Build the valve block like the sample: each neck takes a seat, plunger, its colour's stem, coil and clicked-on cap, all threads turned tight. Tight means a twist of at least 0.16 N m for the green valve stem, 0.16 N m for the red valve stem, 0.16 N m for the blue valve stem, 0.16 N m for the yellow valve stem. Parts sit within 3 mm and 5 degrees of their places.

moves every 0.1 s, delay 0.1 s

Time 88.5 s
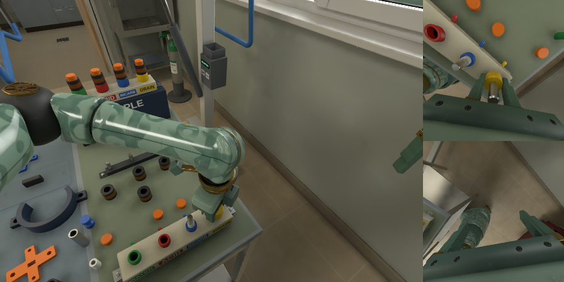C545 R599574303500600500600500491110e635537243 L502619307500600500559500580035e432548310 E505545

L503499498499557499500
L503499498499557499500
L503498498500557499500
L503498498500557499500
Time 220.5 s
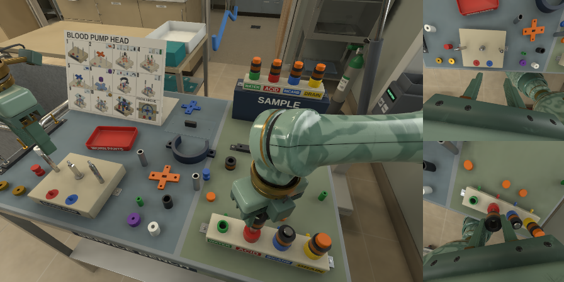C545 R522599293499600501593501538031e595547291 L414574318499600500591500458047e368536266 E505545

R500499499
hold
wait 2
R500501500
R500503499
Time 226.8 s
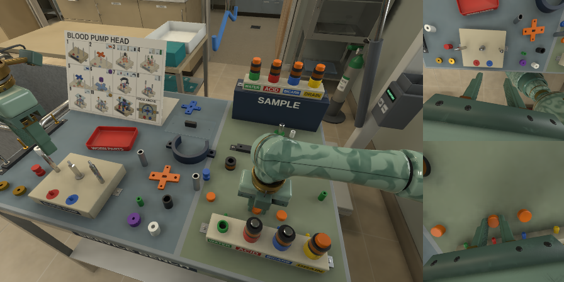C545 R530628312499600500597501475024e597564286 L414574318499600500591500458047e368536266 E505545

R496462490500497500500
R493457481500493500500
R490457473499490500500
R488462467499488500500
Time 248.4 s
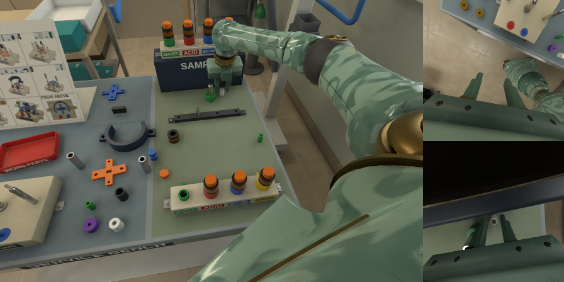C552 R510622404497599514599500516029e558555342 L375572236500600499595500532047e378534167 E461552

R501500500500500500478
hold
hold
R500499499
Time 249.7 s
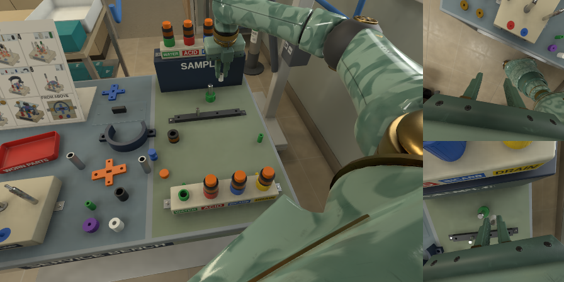C552 R508599395495599514597501526015e565548342 L375572236500600499595500532047e378534167 E461552

R487484447499491500500
R486491444499491500500
R486494444499491500500
R486494443499491500500
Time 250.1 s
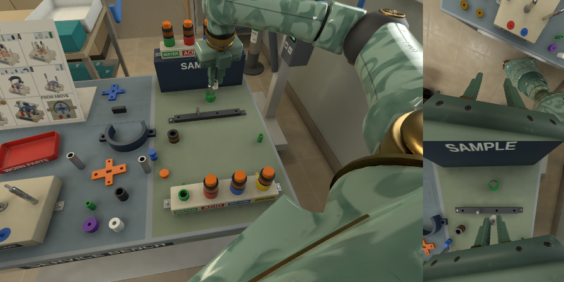C552 R502593373494599514592501538015e573544340 L375572236500600499595500532047e378534167 E461552

R486494443499491500500
R486495442499491500500
R486495443498491500500
R486494443499491499500
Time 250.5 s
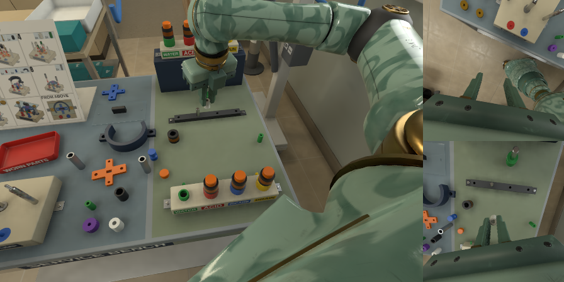C552 R496590349492599513587501550015e573543340 L375572236500600499595500532047e378534167 E461552

R486494443499491499500
R485494442499491500500
R485496442499491500500
R486500444499491500500
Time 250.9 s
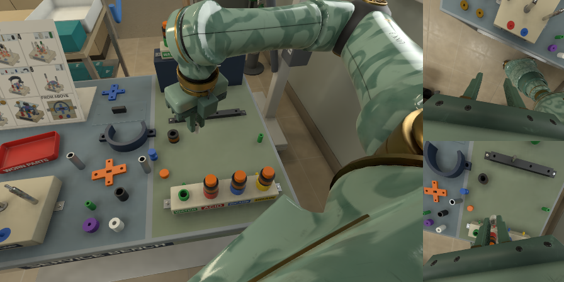C552 R490588325491599512579500561015e564540343 L375572236500600499595500532047e378534167 E461552

R487506445499491500500
R489520450499491500500
R490533460499490500500
R494539474499491500500
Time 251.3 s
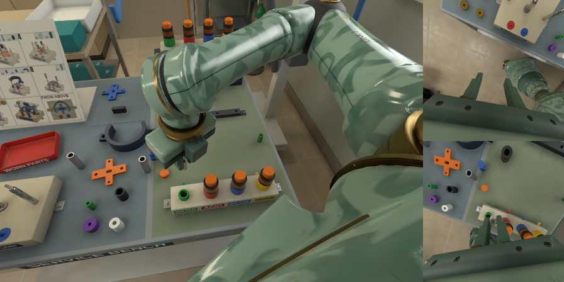C552 R485593303490599510571500571015e547540345 L376572236500600499595500532047e378534167 E461552

R497537486499491501500
R499528494500491501500e503531495
R501518498500491500500
R501509499
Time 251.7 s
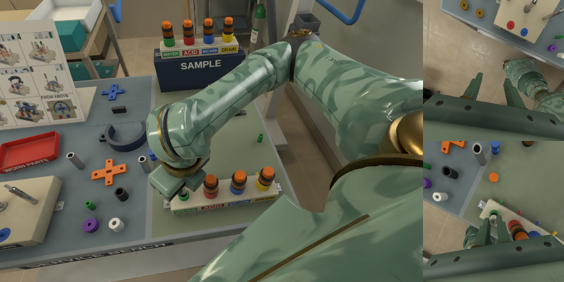C552 R483607298488599508560501580015e542554343 L375572236500600500595500532047e378534167 E461552

hold
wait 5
R500500500
R499501501
R499503501
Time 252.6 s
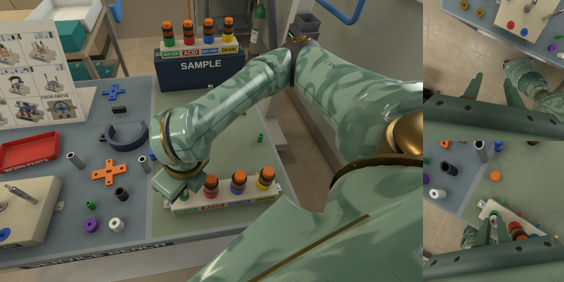C552 R483609298488599508558501581015e543556342 L375572236500600500595500532047e378534167 E461552

R500504500
R501504500
R501504500
R500505499
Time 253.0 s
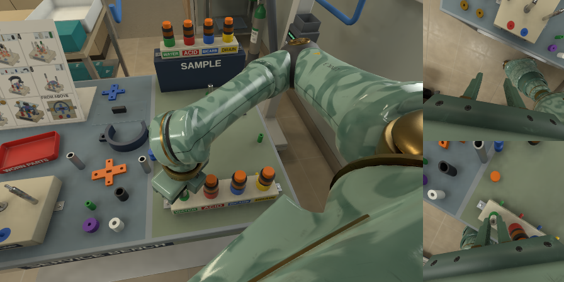C552 R483610298488599508558501581015e543557342 L376572236500600500595500532047e378534167 E461552

R500505499
R500504500
R501504500
R501504500
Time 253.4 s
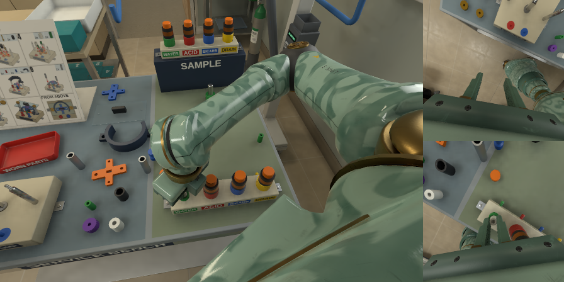C552 R483612298488599508558501581015e544559342 L376572236500600500595500532047e378534167 E461552

hold
hold
hold
R500499500500500501512
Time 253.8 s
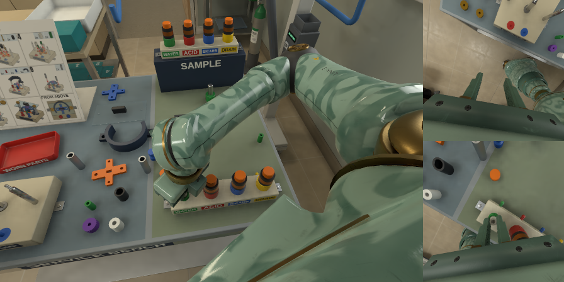C552 R483613298488599508558501581015e544560341 L376572236500600500595500532047e378534167 E461552

hold
hold
hold
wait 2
R500488500500502499500
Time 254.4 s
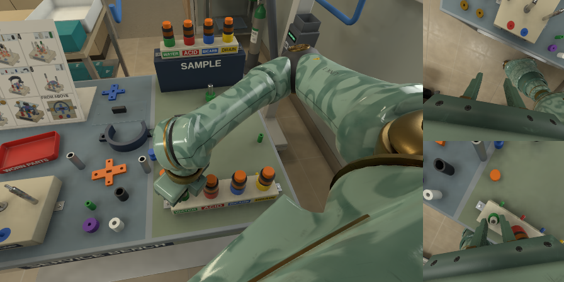C552 R483613298487599508558501581027e545560341 L375572236500600500595500532047e378534167 E461552

R500474501499506499500
R501461505498509500500
R502455512498511500500
R502461526498512499500
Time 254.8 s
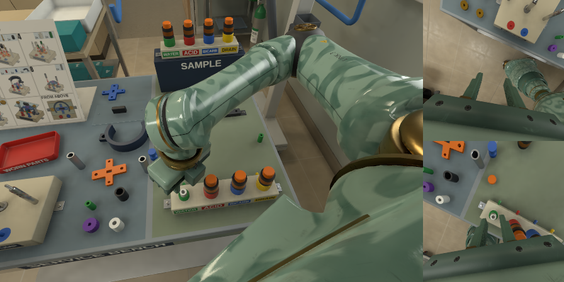C552 R483601300489599507566502575027e544551343 L376572236500600500595500532047e378534167 E461552

R502472539498512499500
R504489547498512499500e530497499
R504503551498512499500
R504512551498512499500
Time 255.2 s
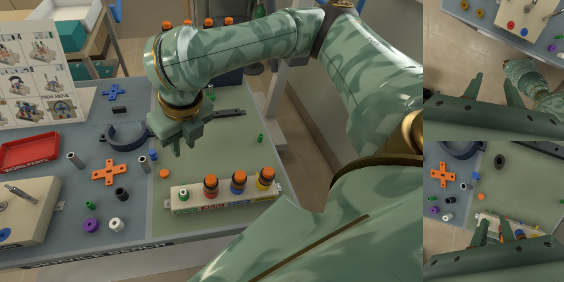C552 R484592317491599506578503562027e553542344 L375572236500600500595500532047e378534167 E461552

R504515551499513499500
R504516552499513499500
R504517552499512498500
R505517551499512498500
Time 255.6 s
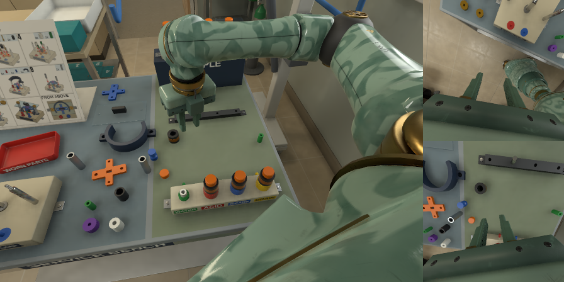C552 R486598339494600504588504547027e561546343 L375572236500600500595500532047e378534167 E461552

R504517550499512499500
R504517549499512499500
R504518548499512498500
R503518541499512498500
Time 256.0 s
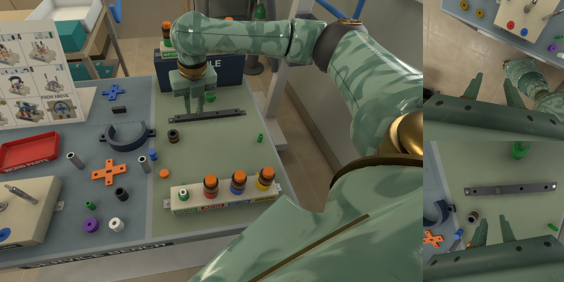C552 R488605361497600501595503530027e560549343 L375572236500600500595500532047e378534167 E461552

R502517531500511498500
R502515519501508499500
R501512509
R500507502500501500500
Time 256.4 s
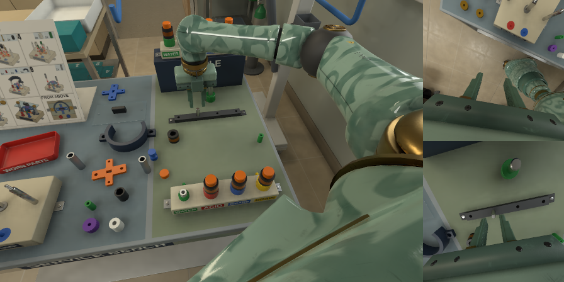C552 R489612372499600500599501516027e555552343 L375572236500600500595500532047e378534167 E461552

R500502500
hold
hold
hold
R500508499
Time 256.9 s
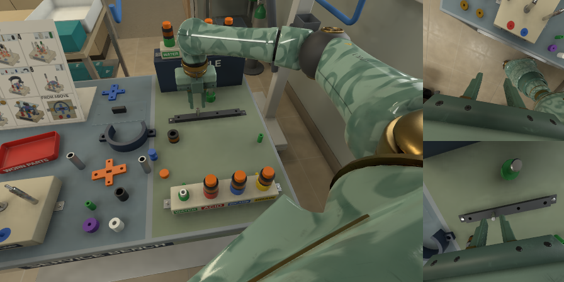C552 R489613373499600500599501516027e555552343 L375572236500600500595500532047e378534167 E461552

R500516498
R500516499
R500511500
R500505500
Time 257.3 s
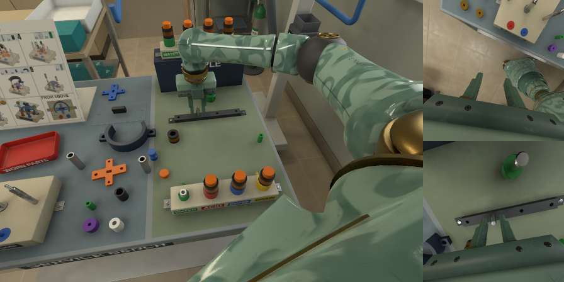C552 R489619372499600500599501516027e554555342 L375572236500600499595500532047e378534167 E461552

hold
hold
R501499499500500500473
hold
hold
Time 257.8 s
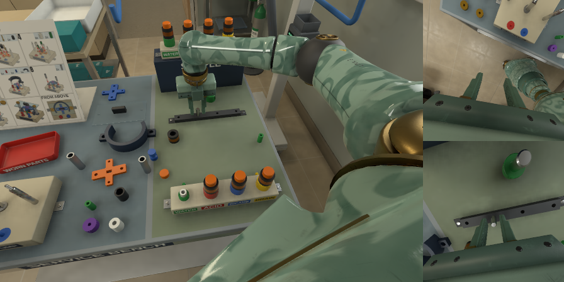C552 R489620372499600500599501516016e554555342 L375572236500600500595500532047e378534167 E461552

R500500500
hold
hold
R500487499500499500500
R500473497500498500500
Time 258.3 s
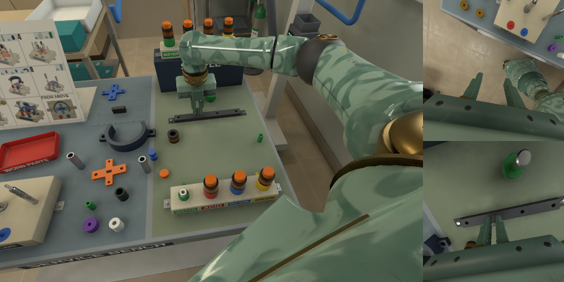C552 R489619372499600500599501516011e554555342 L375572236500600500595500532047e378534167 E461552

R500461488500495500500
R499457476500491500500
R498465463500489499500
R497478452499489499500
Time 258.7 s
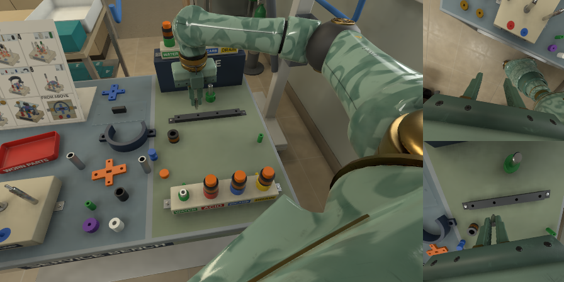C552 R488603365499600501597501526011e557549343 L375572236500600499595500532047e378534167 E461552

R496489445499489500500
R496496444499489500500
R496499442499489500500
R496500442499489500500
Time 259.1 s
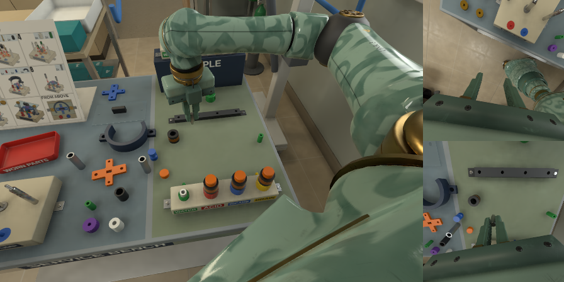C552 R487599343499600501591501541011e559546343 L375572236500600499595500532047e378534167 E461552

R496500443499489500500
R496500442499489499500
R496501443500489500500
R496502444500489500500e471505501
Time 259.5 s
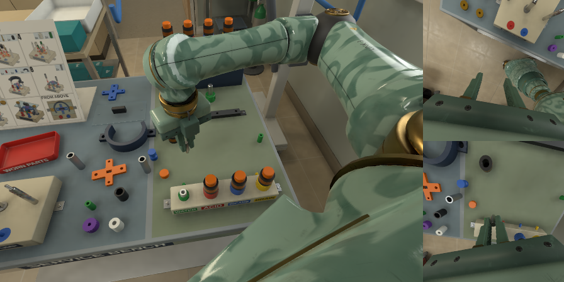C552 R485599318499600501583500555011e554545344 L375572236500600499595500532047e378534167 E461552

R497505451499489500500
R498507461499489500500
R499509475499489500500
R500510489499490500500
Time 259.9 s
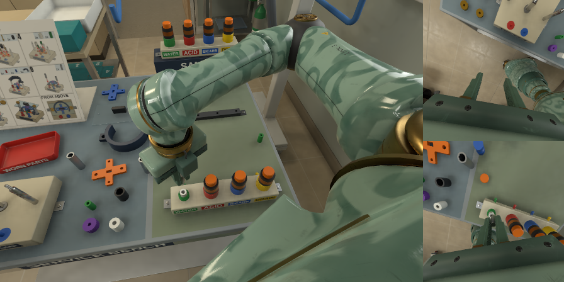C552 R484602300499600501573500568011e542547344 L376572236500600499595500532047e378534167 E461552

R500507497500494500500
R500502499500498500500
hold
hold
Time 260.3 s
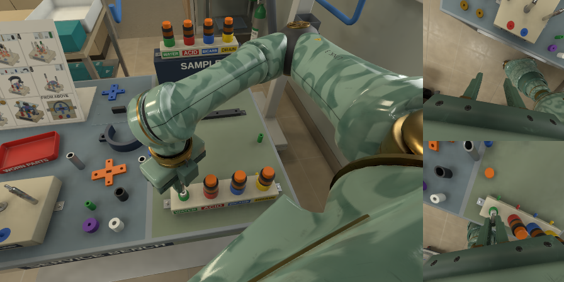C552 R483604298499600500568500573011e540550343 L376572236500600500595500532047e378534167 E461552

hold
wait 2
R500501500
R500504500
R501508500
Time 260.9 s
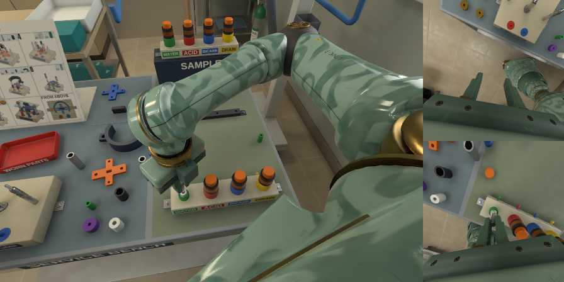C552 R483604298499600500568500573011e540550343 L375572236500600500595500532047e378534167 E461552

R501509500
R500508500
R500506500
hold
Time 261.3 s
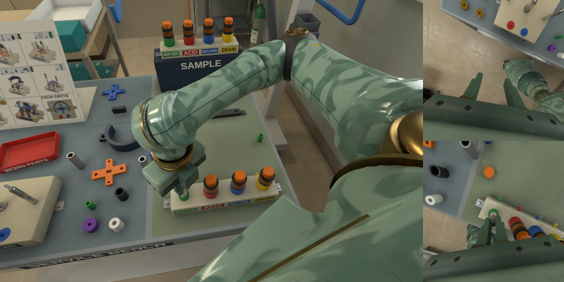C552 R483608298499600500568501573011e540553343 L375572236500600500595500532047e378534167 E461552

hold
hold
R500500499500500500514
hold
hold
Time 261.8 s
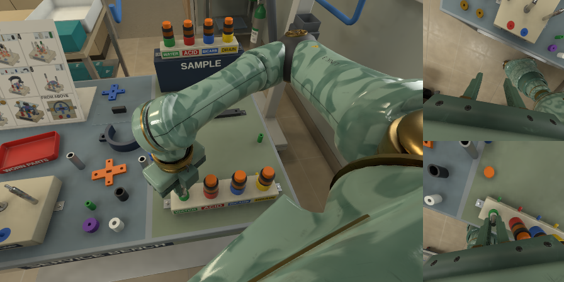C552 R483609298499600500568501573025e540554343 L375572236500600500595500532047e378534167 E461552

hold
R501499500
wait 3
R500488500500503500500
R501477503500507500525
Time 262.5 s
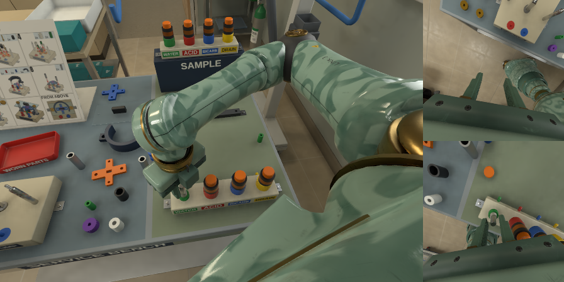C552 R483608298499600500568501573025e540554343 L375572236500600500595500532047e378534167 E461552

R503478520500508500500e515484504
R506485539500508500500e530491502
R508493549500508500500e537497501
R509499552500508500500
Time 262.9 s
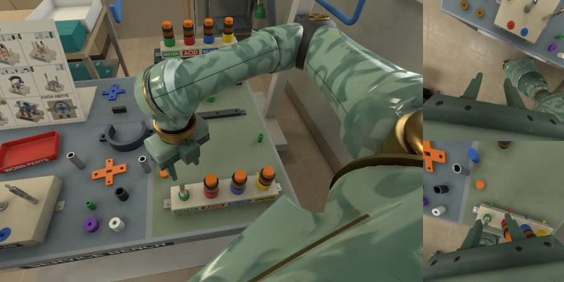C552 R485600309499600500577501564050e547548344 L375572236500600500595500532047e378534167 E461552

R509504552500508500500
R508505551501508500500
R508505552501508500500
R509505552501508500500
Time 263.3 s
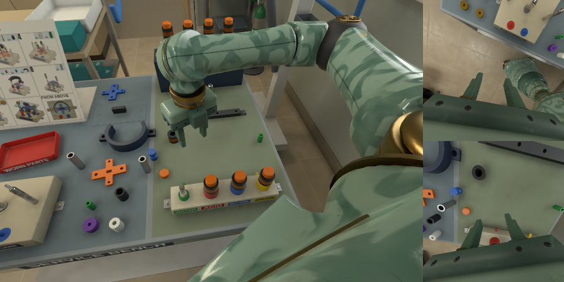C552 R489602332499600500584501555050e559548343 L375572236500600500595500532047e378534167 E461552

R509505552501508500500
R508505551501508500500
R508505552501508500500
R508505552500508500500
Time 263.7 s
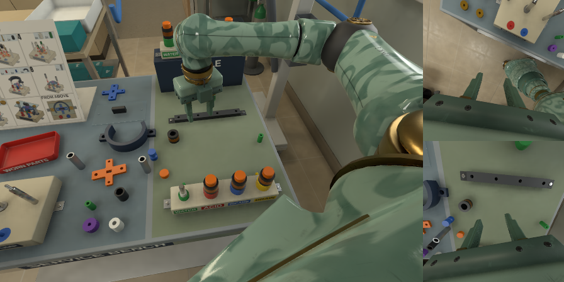C552 R492604354499600500590501544050e564548342 L375572236500600500595500532047e378534167 E461552

R508505552500508500500
R507504552501508500500
R507504551502508500500
R507504549501508500500
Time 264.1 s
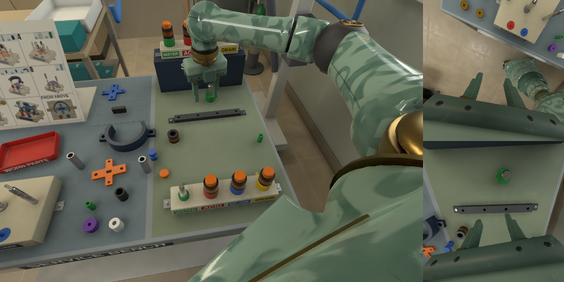C552 R496606377499600499594501533050e561549343 L375572236500600500595500532047e378534167 E461552

R506504543501508500500
R505503535501508500500
R503502524502508500500
R501501515502507500500
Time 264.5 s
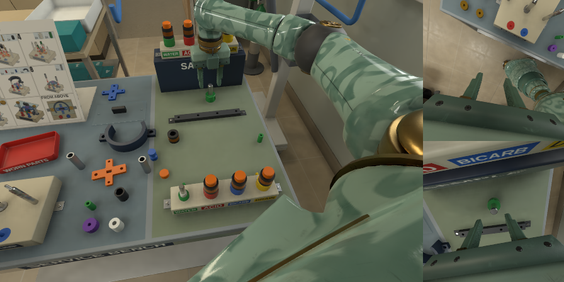C552 R499608394499600499598501521050e552550343 L375572236500600500595501532047e378534167 E461552

R500500507501505500500
hold
hold
hold
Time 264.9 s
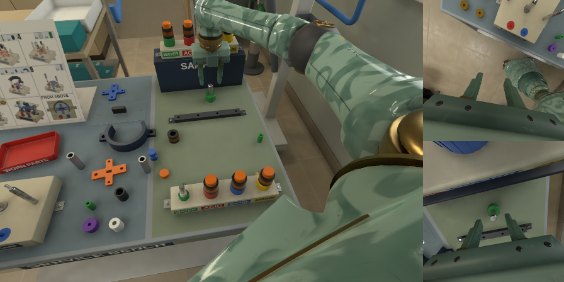C552 R499608396499600500599501516050e549550344 L375572236500600500595500532047e378534167 E461552

hold
R500512500
R499524500
R499531500
R500531500
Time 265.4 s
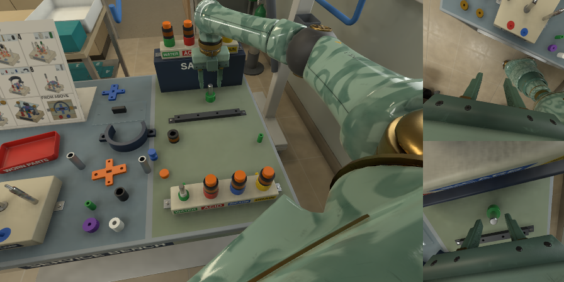C552 R499613397499600500599501516050e548552343 L375572236500600500595500532047e378534167 E461552

R501525500
R500515500
R500507499
hold
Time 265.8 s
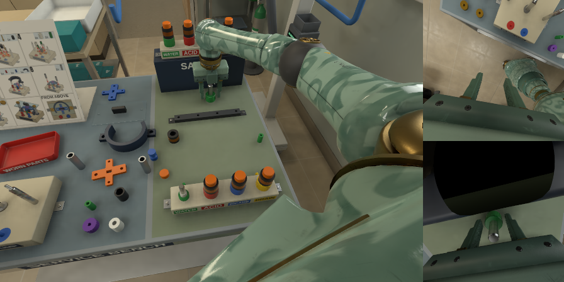C552 R499624397499600500599501516050e545557342 L375572236500600500595500532047e378534167 E461552

hold
R500499500500500500475
hold
hold
